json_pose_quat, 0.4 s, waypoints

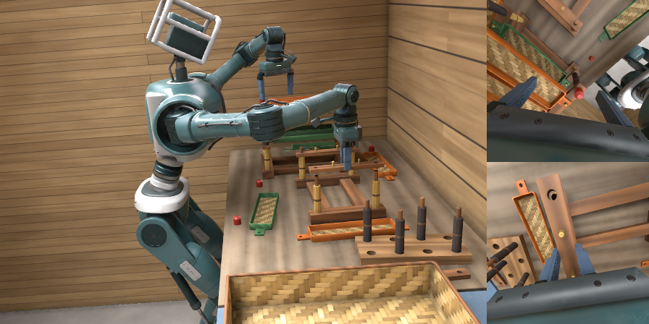R 520 -225 978, 0 1 -100, -6 100 1, 29. L 341 180 1125, 0 1 -100, -87 -50 0, 110. Base. Camera 272 -1648 1478, -4 95 -31, 100 1 -8
{"right": {"position": [0.520, -0.225, 0.978], "rotation": [0.001, 0.028, -1.000, -0.003], "gripper": 0.029}, "left": {"position": [0.341, 0.180, 1.125], "rotation": [0.003, -0.866, 0.500, 0.004], "gripper": 0.110}, "base": [0.000, 0.000, 0.000]}

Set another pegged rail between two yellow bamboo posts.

{"right": {"position": [0.520, -0.227, 0.955], "gripper": 0.000}, "left": {"position": [0.342, 0.180, 1.124]}}
